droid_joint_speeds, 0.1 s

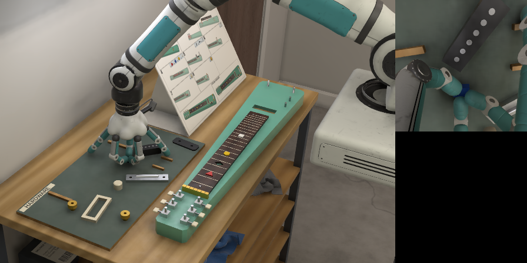R joints -9 61 81 0 37 -108, 659 98 22, 0 0 -100, -45 89 0, 9, tips 0 -13 132, 99 -32 140, 7 10 133, -8 10 133, -101 -33 139. Torso joints 811. Base. Camera -56 1243 976, 35 -77 -54, -90 -44 4

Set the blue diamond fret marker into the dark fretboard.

[0.00, -0.27, 0.23, -0.01, 0.04, 0.09, 1.00, 0.000, 0.000, 0.000, -0.026, 0.010, 0.016, 0.000, 0.000, 0.000, 0.000, 0.000, 0.000, 0.000, 0.000, 0.000, 0.000, 0.000, 0.000, 0.00]
